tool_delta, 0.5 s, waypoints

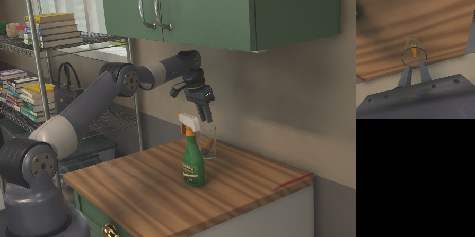R 59 503 1702, 21 97 14, -55 0 83, 23. Camera 649, -2 28 96, 100 8 0

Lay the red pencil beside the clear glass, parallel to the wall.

R487447492489499565509
